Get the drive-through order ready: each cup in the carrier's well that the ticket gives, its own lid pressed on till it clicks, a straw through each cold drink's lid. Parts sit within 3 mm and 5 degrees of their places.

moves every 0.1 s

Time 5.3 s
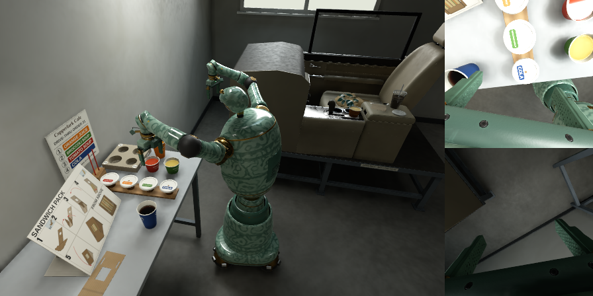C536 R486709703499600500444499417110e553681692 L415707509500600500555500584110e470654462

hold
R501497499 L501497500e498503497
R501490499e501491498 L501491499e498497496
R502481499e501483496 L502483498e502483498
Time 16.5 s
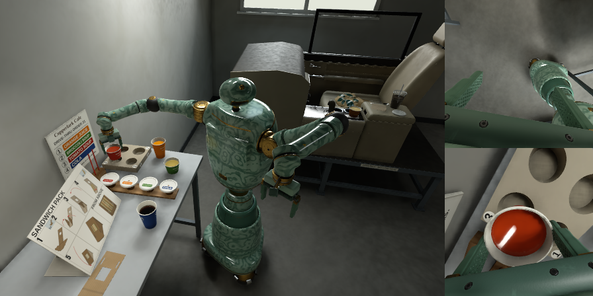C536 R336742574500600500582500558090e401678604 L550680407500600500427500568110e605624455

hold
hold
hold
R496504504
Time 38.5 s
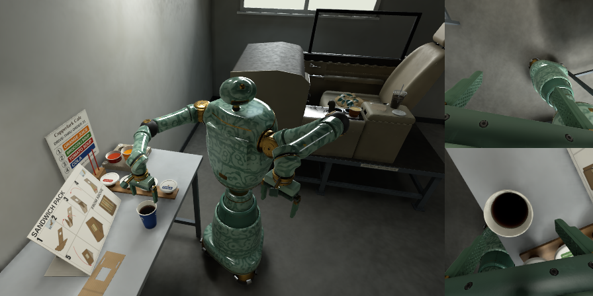C536 R413730462499600499409500541110e409679537 L551680407501600500427500568110e605623454

R508500479501502499500
R503500489
R500500496500500500500
hold
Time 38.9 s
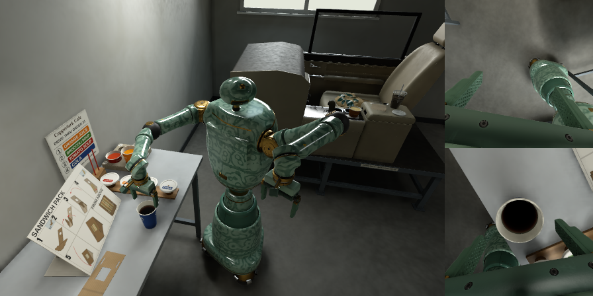C536 R414730458500600500409500543110e413679530 L551680407500600500427500568110e605623454

hold
R499509501
R498518501
R499525501
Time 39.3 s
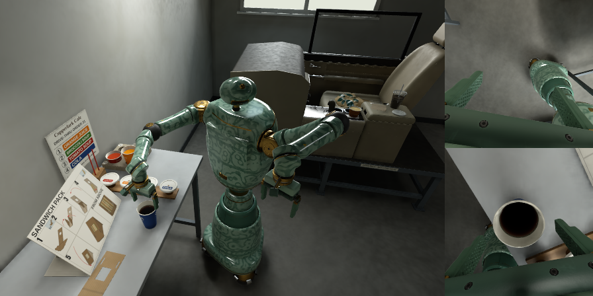C536 R414733458500600500409500542110e413681530 L551680407500600500427500568110e605623454

R500527500
R500524500
R500517500
R501509501
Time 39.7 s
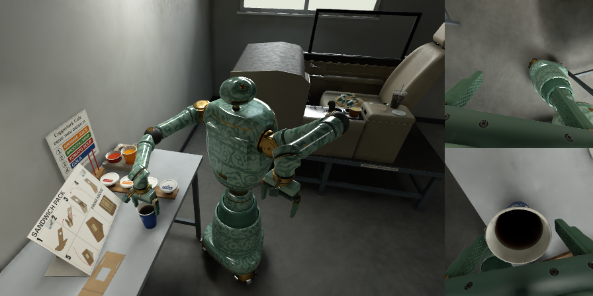C536 R414744458500600500409500542110e414686530 L551680407500600500427500568110e605623454

hold
R500500501
hold
R500499500500500500472
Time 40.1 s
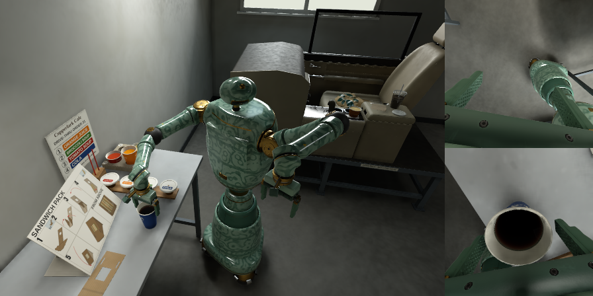C536 R414744458500600500409500542109e414687530 L551680407500600500427500568110e605623454

R500499500
hold
hold
hold
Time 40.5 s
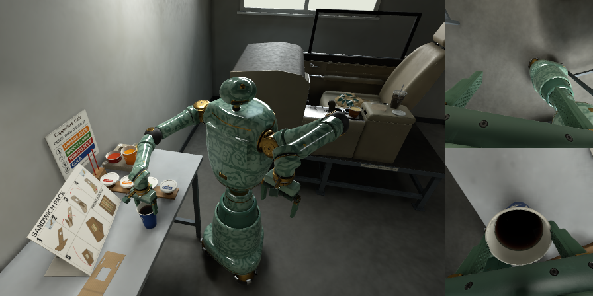C536 R414744458500600500409500542086e414687530 L551680407500600500427500568110e605623454

hold
R500490501
R498479504
R494468513
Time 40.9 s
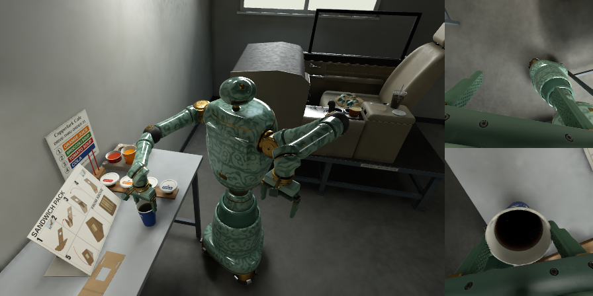C536 R413739459500600500409500542086e413685531 L550680407500600500427500568110e605623454

R489462524
R483463534
R479468542e477487540
R477475547e478491546
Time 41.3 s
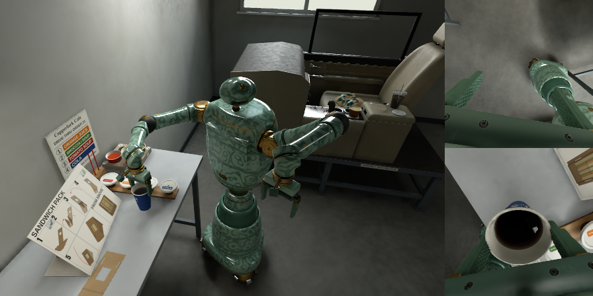C536 R406725474500600499409500542086e405677544 L551680407500600500427500568110e605623454

R476479549
R475480550
R475483551
R475485551
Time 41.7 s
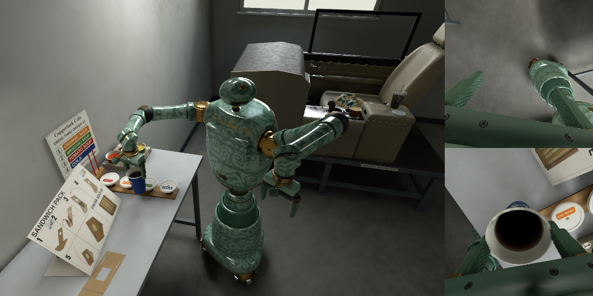C536 R395718494500600499409500542086e398673564 L551680407500600500427500568110e605623455

R474486552
R474487552
R474487552
R474487552
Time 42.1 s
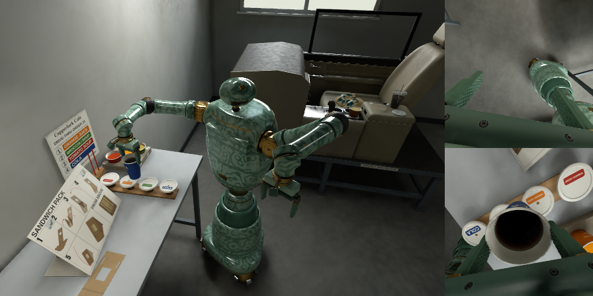C536 R384713516500600499409500542086e397671584 L550680407500600500427500568110e605623454

R475487551
R474488552
R474487553
R474487552
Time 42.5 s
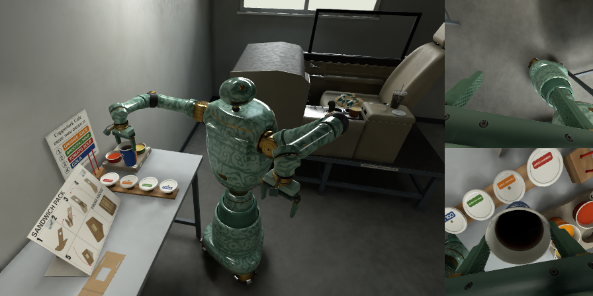C536 R374709537500600499409500542086e401669601 L550680407500600500427500568110e605623454

R474487552
R474487552
R474488551
R473488552
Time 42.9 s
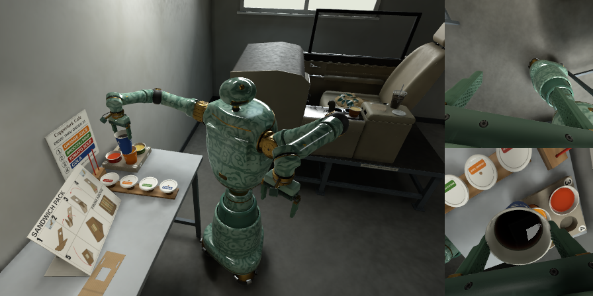C536 R363704559500600499409501542086e406669613 L550680407500600500427500568110e605623454

R473488552
R474488552
R474490552
R474493552
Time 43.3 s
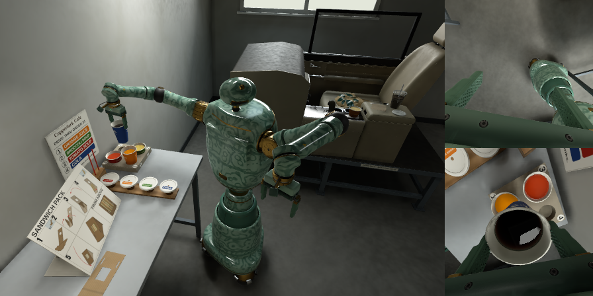C536 R352700580500600499409501542086e409669618 L551680407500600500427500568110e605623455

R474495552
R475500550
R476505547
R481513539
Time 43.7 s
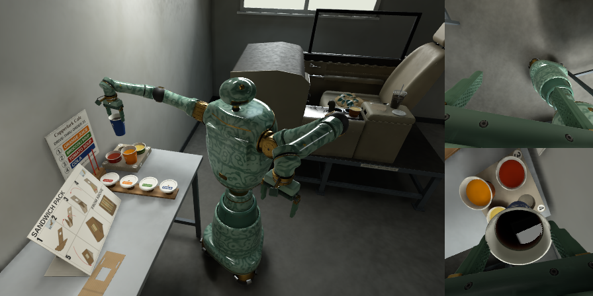C536 R342702601500600499409501542086e409669618 L550680407500600500427500568110e605623455

R486519529
R492519516
R497515507
R500508502
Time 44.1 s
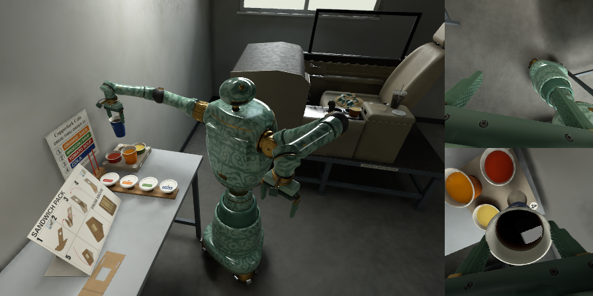C536 R339710607500600499409500542086e408671618 L550680407500600500427500568110e605623455

hold
hold
hold
hold
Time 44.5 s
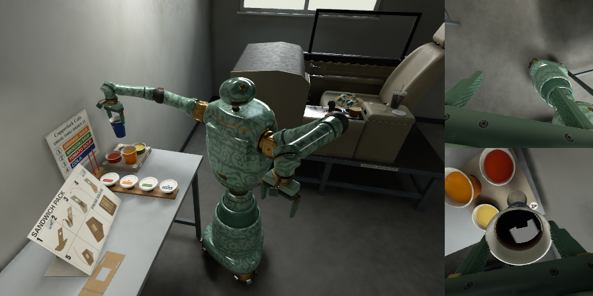C536 R339710607500600499409500542086e409671619 L550680407500600500427500568110e605623455

hold
hold
R501497499
hold
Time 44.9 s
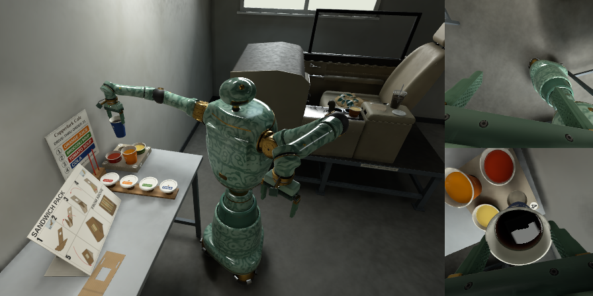C536 R339710606500600499409500542086e409671619 L550680407501600500427500568110e605623454

hold
hold
R500507498
R500516495
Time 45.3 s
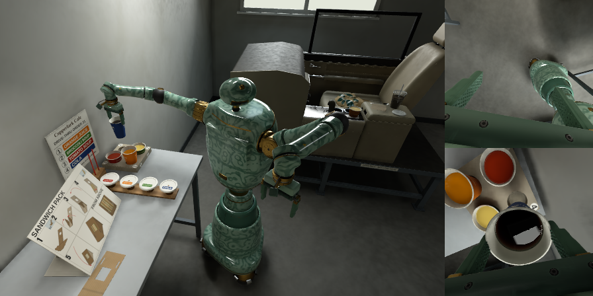C536 R339711606500600499409500542086e409671619 L550680407500600500427500568110e605623455

R500522495
R500524495
R501525496
R501524497
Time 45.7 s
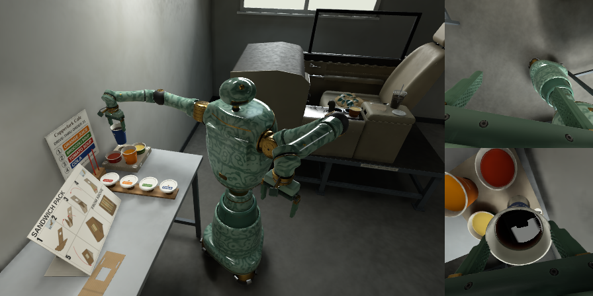C536 R338723604500600500409500542086e409674619 L550680407500600500427500568110e605623455

R501523498
R501523499
R501522500
R501521500
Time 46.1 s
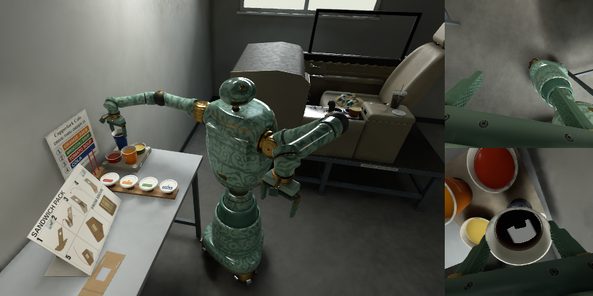C536 R338733603500600500409500542086e409676620 L550680407500600500427500568110e605623455

R501521500
R501521500
R501519500
R501514500
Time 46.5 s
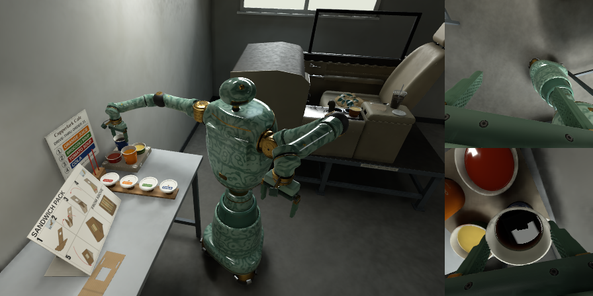C536 R339743603500600500409500542086e409678619 L550680407500600500427500568110e605623455

R501507500
hold
hold
hold
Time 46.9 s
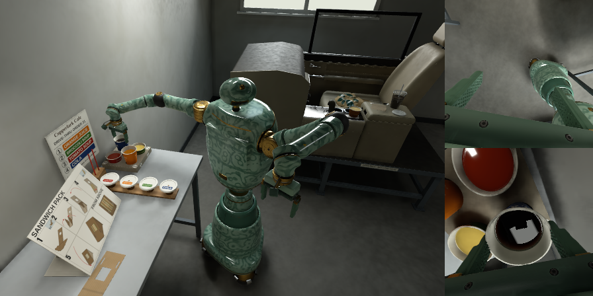C536 R338743603499600500409499542086e409678619 L551680407500600500427500568110e605623454

R500499500500500500500
hold
hold
hold
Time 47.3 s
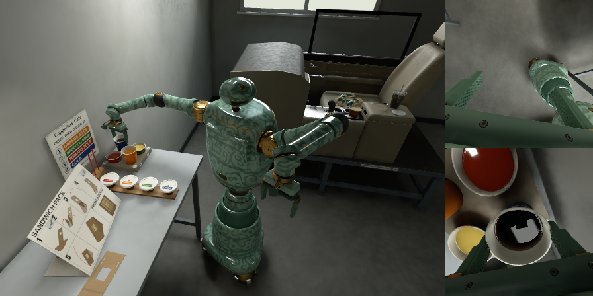C536 R338743603499600500409500542086e409678619 L551680407500600500427500568110e605623454

hold
hold
hold
hold
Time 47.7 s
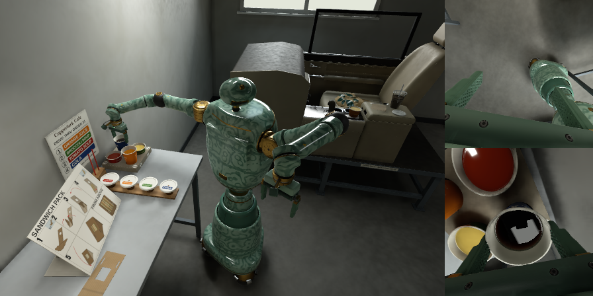C536 R338743603499600500409500542086e409678619 L551680407500600500427500568110e605623455

R500499500500500500525
hold
hold
hold
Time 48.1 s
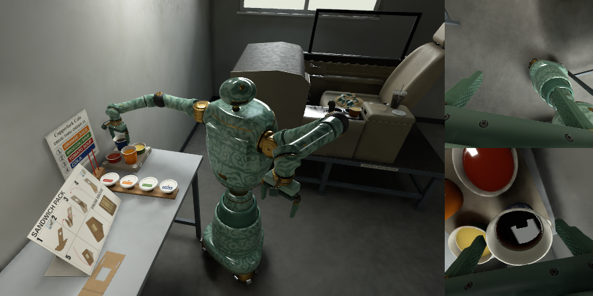C536 R338743603499600500409500542110e409678619 L551680407500600500427500568110e605623455

R501498501
R501490501
R501481500500500499500
R502475496500501499500
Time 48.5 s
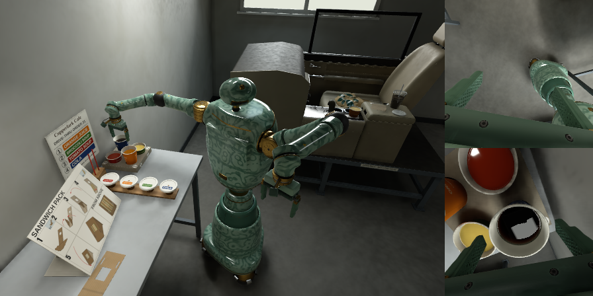C536 R339738603500600500409500542110e409677619 L551680407500600500427500568110e605623454

R504474489500503500500
R510478475500509500500
R517483460500515500500
R522488449500519500500
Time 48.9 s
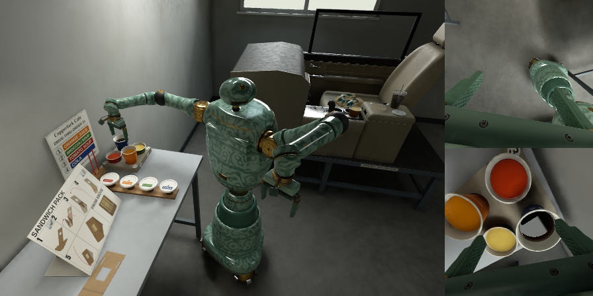C536 R344729591500600500417500556110e410676621 L551680407501600500427500568110e605623454

R525493443500521499500
R526498439500521499500
R526501439500521499500
R527502438500522500500
